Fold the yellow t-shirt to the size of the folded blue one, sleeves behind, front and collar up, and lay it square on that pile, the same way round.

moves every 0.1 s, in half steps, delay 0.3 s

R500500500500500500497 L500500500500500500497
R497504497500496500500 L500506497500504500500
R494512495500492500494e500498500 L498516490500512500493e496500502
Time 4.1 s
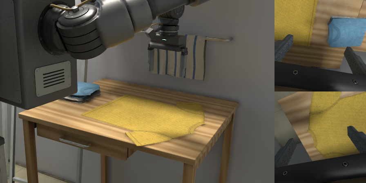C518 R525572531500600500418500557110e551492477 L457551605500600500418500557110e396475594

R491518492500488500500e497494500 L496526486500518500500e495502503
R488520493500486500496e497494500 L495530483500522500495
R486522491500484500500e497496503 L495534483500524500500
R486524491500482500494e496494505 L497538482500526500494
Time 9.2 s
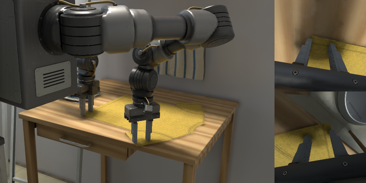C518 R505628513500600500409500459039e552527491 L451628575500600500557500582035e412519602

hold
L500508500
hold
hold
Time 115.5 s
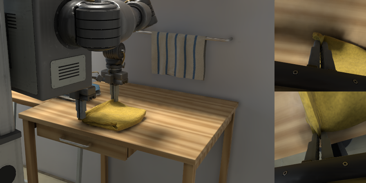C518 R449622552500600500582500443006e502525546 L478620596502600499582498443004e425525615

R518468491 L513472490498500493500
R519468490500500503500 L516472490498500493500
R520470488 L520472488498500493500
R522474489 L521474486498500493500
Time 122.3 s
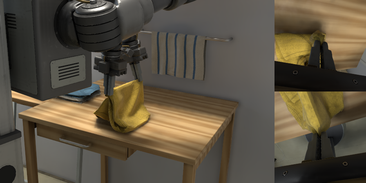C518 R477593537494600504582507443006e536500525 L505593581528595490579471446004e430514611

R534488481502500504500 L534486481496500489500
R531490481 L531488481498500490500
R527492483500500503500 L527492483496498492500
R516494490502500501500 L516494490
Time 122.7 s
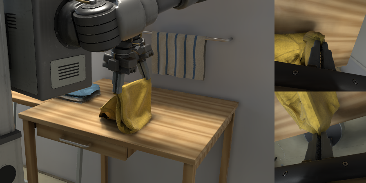C518 R484590532492599506582510444006e545499515 L512590576536592488577463447004e432515609

L505498497500500497500
hold
hold
L499500502
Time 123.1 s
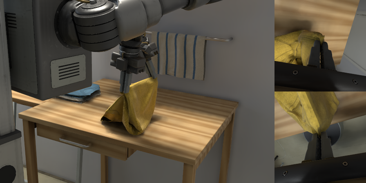C518 R490588529490599507582512444006e551499507 L518588573541590486575458449004e434515608

R500500500
hold
hold
R509506495 L509506495498500499500
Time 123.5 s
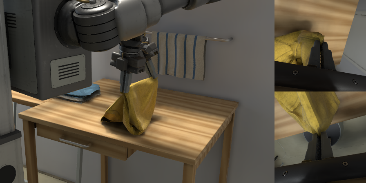C518 R490588529490599507582512444006e551498507 L518588573542590486574458448004e434515608

R519514490502500501500 L519514490495500496500
R528518484 L528518484497500495500
R531520484e529518464 L531518484497500495500
R531520484502500501500e531520458 L530522483495500493500
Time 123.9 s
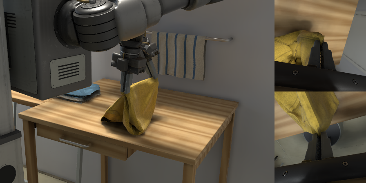C518 R491589528490599507582512444006e552499506 L519589572542590486574457449004e435516607

R531522484e530526457 L532524482494500492500
R534524484500500503500e533528450 L535524482494500492500
R538528482500500503500 L536526481494500492500
R539530480503500503500 L538528479495502491500
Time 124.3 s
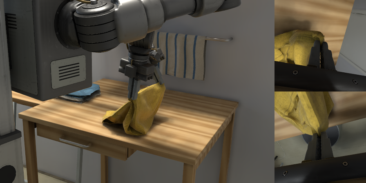C518 R498594525489599508582514444006e557504499 L525594569546587483572452450004e438521605

R536530478 L538530479494502492500
R538530479502502501500 L536530481494500492500
R538532482 L536530481494500492500
R538534482502500501500 L536534481495500493500
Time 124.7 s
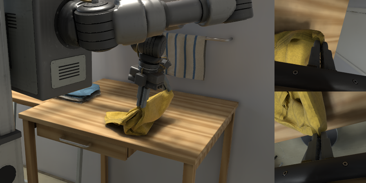C518 R505600521487599509581516444006e563511488 L533600565550584478569446452004e441527602

R536532481 L536532481495500493500
R538532479 L536534481495500493500
R536532481 L535532482495500493500
R532532482 L532532482496500492500
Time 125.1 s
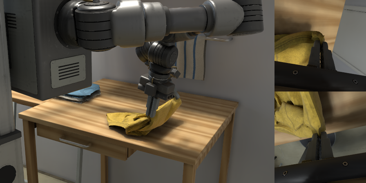C518 R513607517486598510581518444006e568518476 L541607561554581475567441454004e445534596

R531532484 L531532484495500493500
R530530486 L530530486497500495500
R527530486 L528528484497500495500
R524528486e501508477 L525526485497500495500
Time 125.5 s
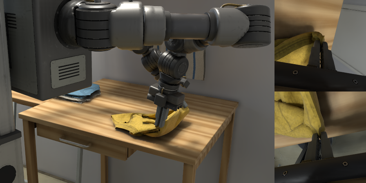C518 R521613513486598510581518444006e570523466 L548614557557577472564437456004e449541589

R521526486e499510479 L522526489497500495500
R520522491e501508480 L519524490
R518520491e501510480 L518520491498500496500
R512512494 L512512494
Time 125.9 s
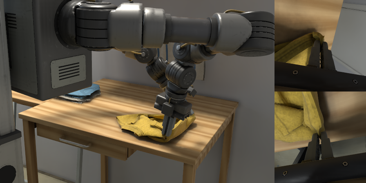C518 R527620510486598510581518444006e570527459 L554619554560574469561433457004e453547581

hold
hold
hold
hold
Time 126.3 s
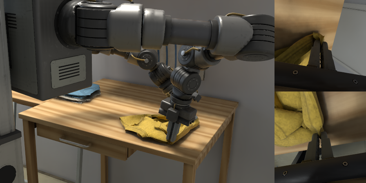C518 R530623509486598510581518444006e570529456 L557623552561573469560432458004e455551574

hold
R501500498500500500505 L498498499499500502510
R503500497500500500516 L497498500499500502512
L499496502500500500500
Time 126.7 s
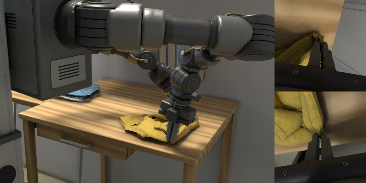C518 R530623509486598510581518444006e570529456 L557623552561573469560432458004e455551574

R504500498500500500517 L499496502500500500515
R504500498 L499496502
R504496498 L497494503
R503482497498498499500 L492482504502500501500
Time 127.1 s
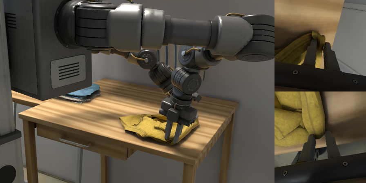C518 R530623508486598510581518444029e570529455 L557623552561573468560432458022e455550575

R503468497498494496500 L488470506503502505500
R503462497498492496500 L486464504502502507500
R503462497498492496503 L486464504501502508504
R505460497497492495500 L485464503502502510500
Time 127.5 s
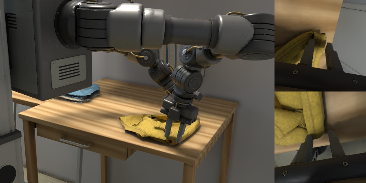C518 R531621508486599509582517445033e570528454 L556620553560574469561433458024e455549577

R504462498497492495500 L485466503502502510500
R497476503498488496500 L481476505501496508500
R489490504500484497500 L476490504498488509500
R487498507501482498500 L471494504498482509500
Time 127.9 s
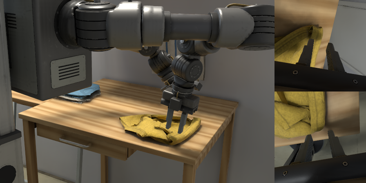C518 R532613507489599507585513450033e570523455 L553612554555578469564438456028e455542580

R485498509501480498500 L466496503498480512500
R484498507500478497500 L462496502497478513500
R481496508500474497500 L459496503499474514503e489490520
R481498510500472497500 L455496505499472514500e488486521
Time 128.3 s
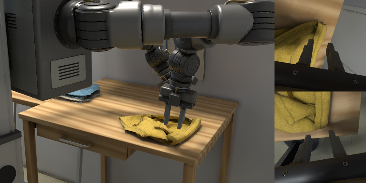C518 R530610508490599506591511460036e570521457 L548610555552581474572442463028e453539585

R480498512500472497500 L452496505497472516500
R478498511500470497500e494488542 L449498505496470517500
R477500512500468497500e494492542 L448498504498468519500
R477502512500468497500e493500541 L445500504498468519500
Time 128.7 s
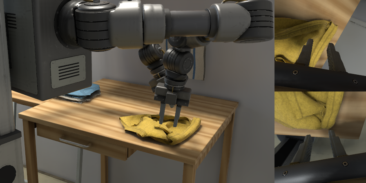C518 R526610510491600504597509478036e570520464 L539609555548586482583449478031e450537590

R476502511500468497500e493502541 L443504503498466519500
R477502512501466496500e489500545 L442504505496466520500
R476506514501466496500e489504545 L441506503496466520503
R476508514500466497500e489506545 L442508505496464520500e502484501
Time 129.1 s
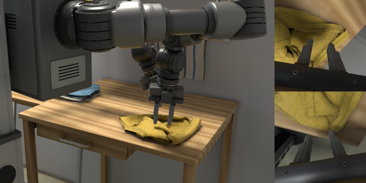C518 R522610512493600502600507501036e569519472 L528609556540591491592460500031e448536592

R476508514500466497497e489504542 L443508503498466519500e503468500
R477510512500466497500 L442512502498466519500e502468501
R478512511500468497500 L443514503498468519500e503478500
R479512514501470496500 L446514503496468517500e502476501
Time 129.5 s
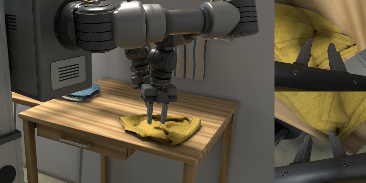C518 R517611515495600501597505526036e566520482 L515610557528596497593473525034e447535594

R478512511501470498500e483502540 L449514502496470517500e502480501
R480512509501472498500e484498536 L452514502496472517500e504482498
R482510509500474497500 L455512502497474516500e504482498
R482510509500476497500 L459512500499476514500e503480497
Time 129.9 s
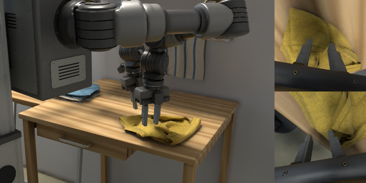C518 R512614518497600500588502547033e563521491 L504613558516599500587485547034e448530594

R485510509501478498500 L462512500498478512503e500484500
R487510507501482498500 L466512501498480512500e503488500
R489508507500486497500 L472508500498484509500e497496503
R493504505498490499500 L484504500499490504500e500496503
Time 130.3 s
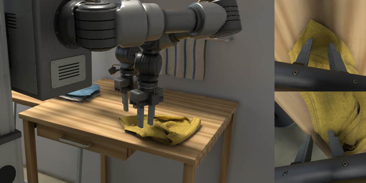C518 R508616520499600500577501563033e560522498 L495616558505600501578495563034e448526594

R496502502500496500500
hold
R501500498
hold
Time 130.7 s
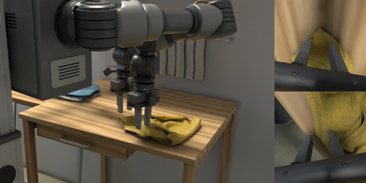C518 R506618521500600500571500570033e558523502 L490618558500600500571500570037e448524594

hold
hold
R501506498 L499506502
R504512498 L499512502
R506518499 L499518502
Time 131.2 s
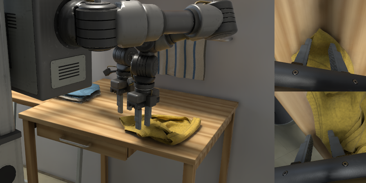C518 R506618521500600500571500570033e558523502 L490618558500600500571500570037e448524594

R506522499500500500497 L499522502499500502497
R507524498 L497526500
R508526499 L497526500
R508526499 L499524502
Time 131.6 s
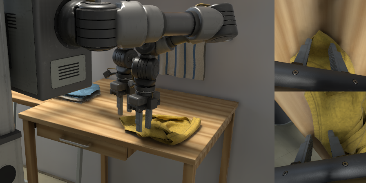C518 R507621521500600500572500570033e558526501 L490620558500600500571500570037e448526594

R507524498 L499522502
R507520498 L499520502
R507520498 L500516500
hold
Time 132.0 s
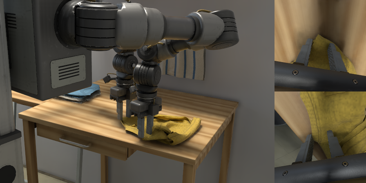C518 R509626521500600500572500570030e559530500 L489626559500600500571501570034e448530594

hold
hold
hold
R505506497 L502504501500500500494
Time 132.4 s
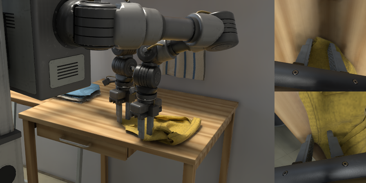C518 R509626521501600502571498570030e559531499 L489628559500600500571500570034e448532593

R505492497 L502506501500500500490
R504478498
R501466498 L500504500499500502494
R500462500
R503466500 L498504499499500502495
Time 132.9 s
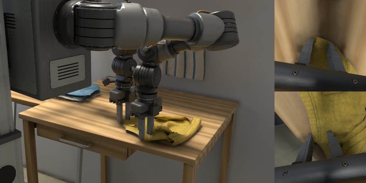C518 R509625521501600501571499570030e560531498 L489628559501600500571499570024e448532594

R510478498500502500500
R521490496500506500497 L500504497500502500496
R529496496499508502500
R537494496500508500497 L498504499499500502496
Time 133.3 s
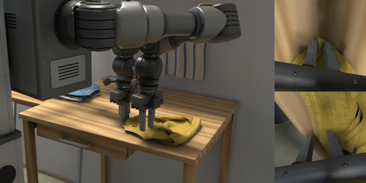C518 R510618520500600500572500570030e560525498 L490628559500600500571500570014e448532594

R542494496500510500500
R545494495500512500500
R546496494500512500500
R546498494500512500496e512486460
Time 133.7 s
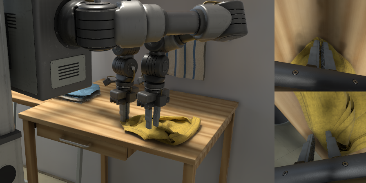C518 R516617520500600500575500566024e563523492 L490628559500600500572500570006e448532594

R546500494500512500500e509488464
R545500495500510500500e508494465
R543502494500510500500e507500467
R539504496500510500497e507504469
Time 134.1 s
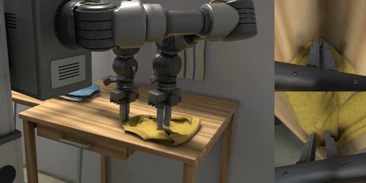C518 R525616518499600500580500559020e566521482 L490628559500600500572500570006e448532594

R532502495500508500500
R525502497501506498500
R514502499
R506500499498502499500
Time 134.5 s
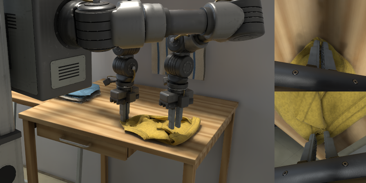C518 R534616517499600500585501553017e568520475 L490628559500600500572500570006e448532594

hold
R499500502500500500500
hold
R502504501500498500500
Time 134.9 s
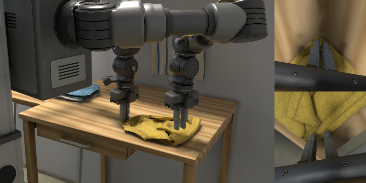C518 R538616517500600500586500551017e569520472 L490628559500600500572500570006e448532594

R506510505500494500500
R511518509500490500497
R516524513500488500500
R517528514500486500500
